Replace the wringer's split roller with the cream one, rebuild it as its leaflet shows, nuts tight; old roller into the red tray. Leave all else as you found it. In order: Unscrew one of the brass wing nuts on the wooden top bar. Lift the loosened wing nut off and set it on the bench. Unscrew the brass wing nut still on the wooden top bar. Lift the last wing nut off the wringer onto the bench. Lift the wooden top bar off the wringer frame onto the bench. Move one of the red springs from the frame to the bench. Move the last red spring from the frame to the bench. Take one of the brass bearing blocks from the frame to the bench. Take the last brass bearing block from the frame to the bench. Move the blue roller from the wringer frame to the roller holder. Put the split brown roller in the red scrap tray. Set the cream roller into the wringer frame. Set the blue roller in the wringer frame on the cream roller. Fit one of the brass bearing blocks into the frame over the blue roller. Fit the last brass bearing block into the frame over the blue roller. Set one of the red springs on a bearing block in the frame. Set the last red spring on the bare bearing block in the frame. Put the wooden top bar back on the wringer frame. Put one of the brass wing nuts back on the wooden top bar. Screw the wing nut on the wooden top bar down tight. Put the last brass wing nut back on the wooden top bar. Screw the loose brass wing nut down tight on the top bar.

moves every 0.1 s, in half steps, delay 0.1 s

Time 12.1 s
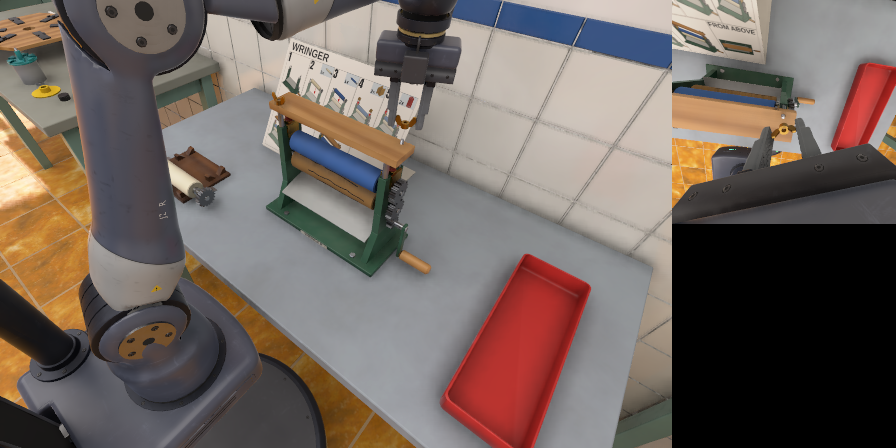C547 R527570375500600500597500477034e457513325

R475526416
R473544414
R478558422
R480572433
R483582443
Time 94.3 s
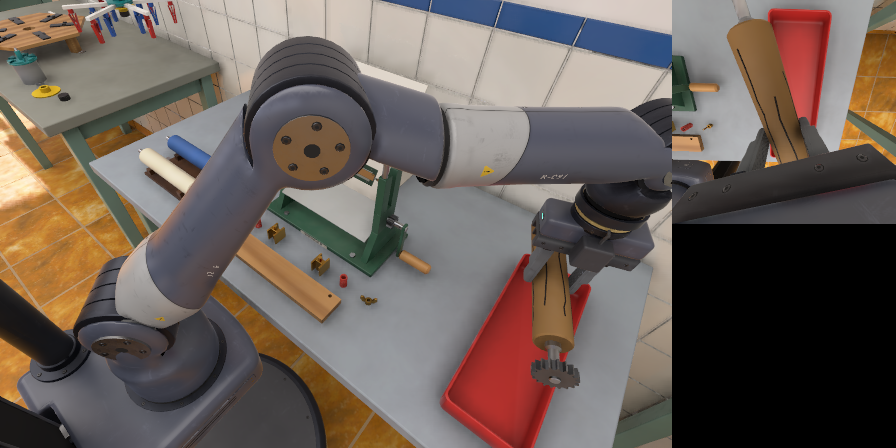C547 R579606321499600501591501458045e498535314

R514588486499530497500
R506576492500524500500
R501558498500518500500
R499534502500512500500
R499508502
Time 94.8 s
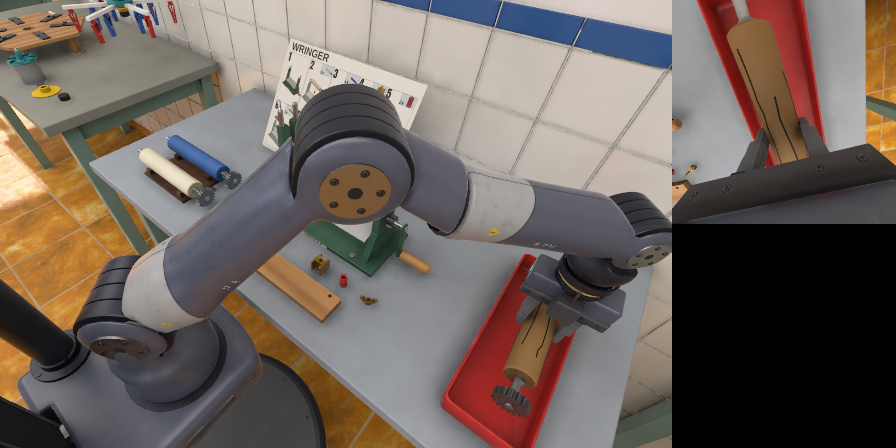C547 R583628318500600500579500438045e503541313

R497496501
hold
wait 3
R494492501
hold
hold
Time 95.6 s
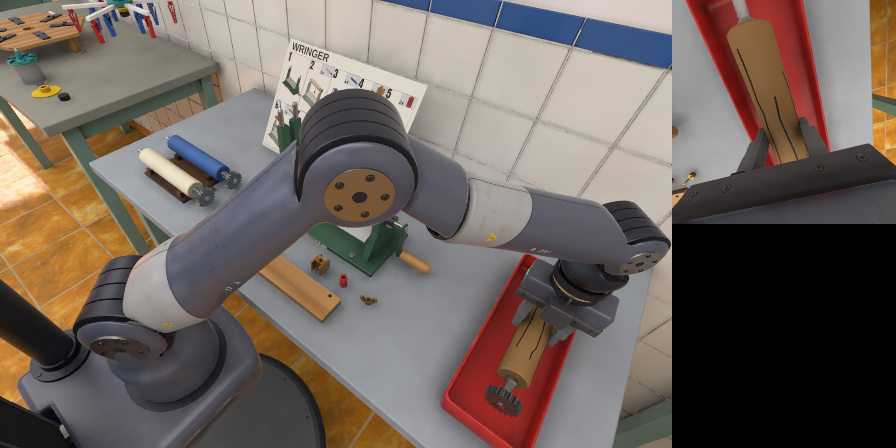C547 R582629318500600500578500438045e503541313

hold
R497506501
R497522501
R497534501
R498536499
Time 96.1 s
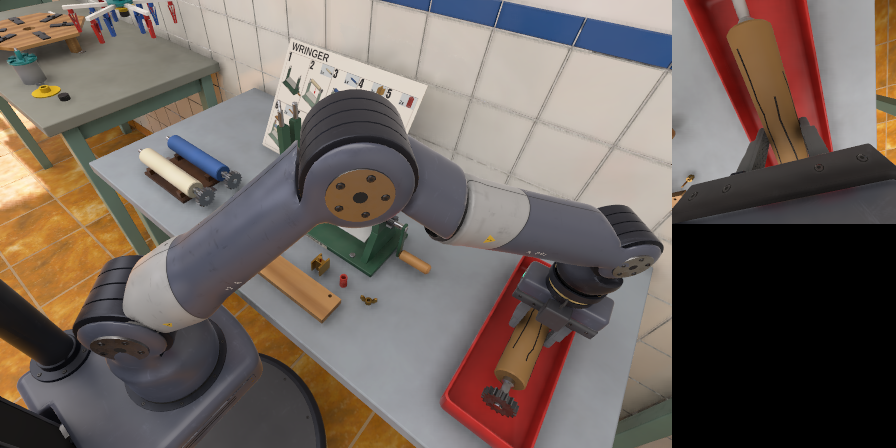C547 R582633318500600500578500438045e505542313

R498530499
R498520499
R497512501
R497506501
R497502501
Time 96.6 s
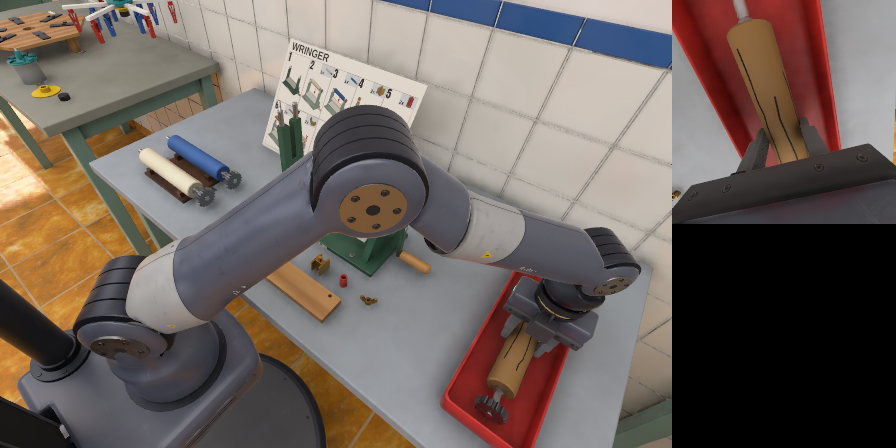C547 R582641318500600500578501437045e507545313

R498500499
R498498499
hold
hold
R498494499
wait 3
R497498501500500500518
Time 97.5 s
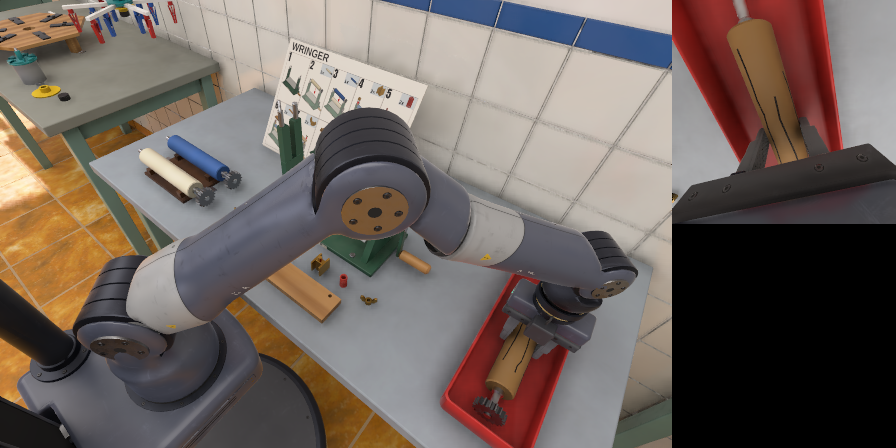C547 R582642318500600500578501438045e507545313

hold
hold
hold
hold
hold
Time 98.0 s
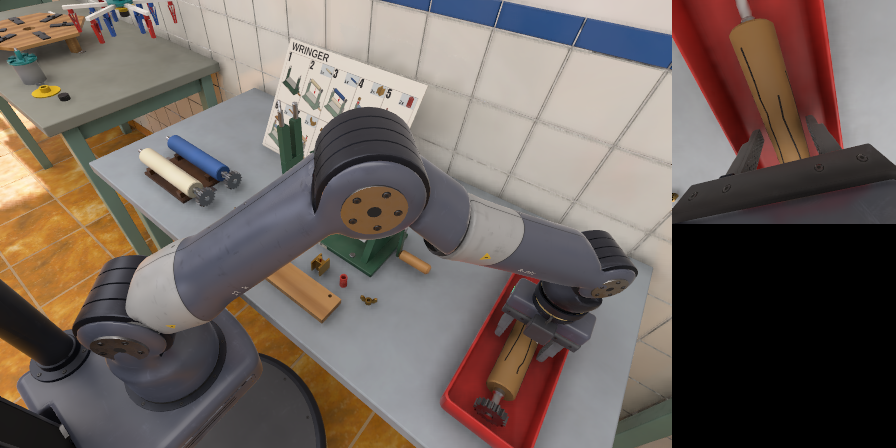C547 R582642318500600500578501438063e507545313

R500492500
R498476499
R497450501
R494422501499496497500
R489406505500490500500
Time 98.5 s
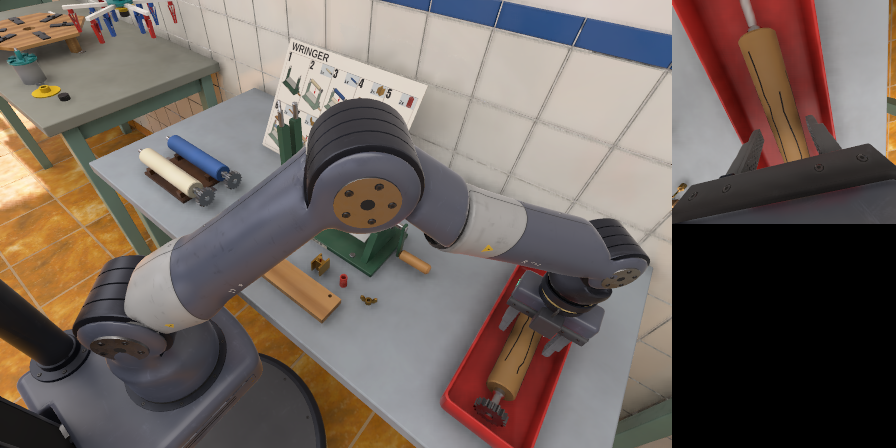C547 R582632318500600500579500439063e503541313

R475402512500486500500
R460406524500482500500
R443416534500480500500
R432428541500480500500
R421440546500480500500
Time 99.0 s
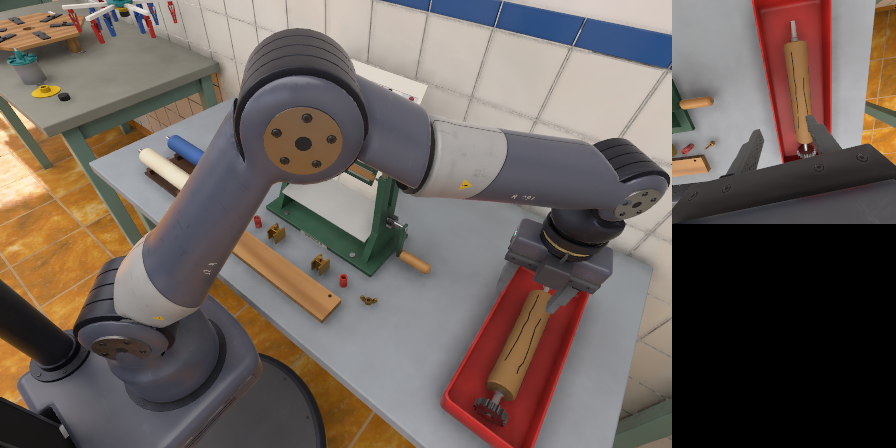C547 R570608325501600500588499452063e489527316

R414450549499480502500
R411458551499480502500
R409464552502480501500
R408470554502480501500
R408476554499482502500
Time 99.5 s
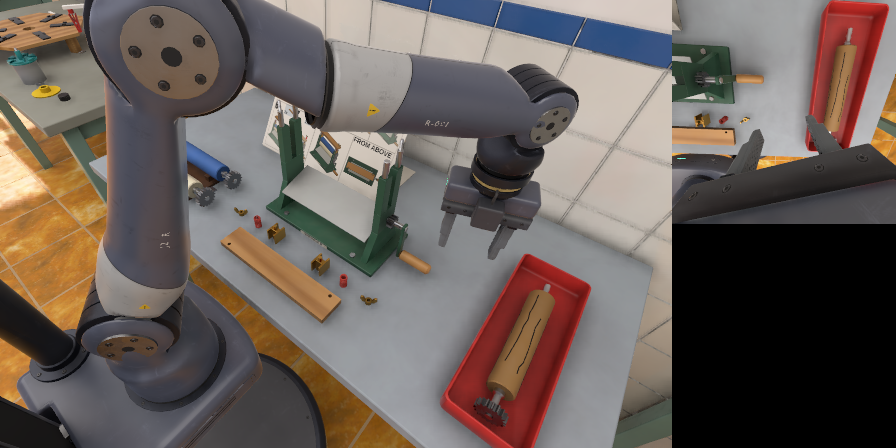C547 R546597339501600500595499470063e467515318

R406478555499480502500
R408482554502480501500
R406486555502480501500
R407488556502480501500
R406490557502480501500
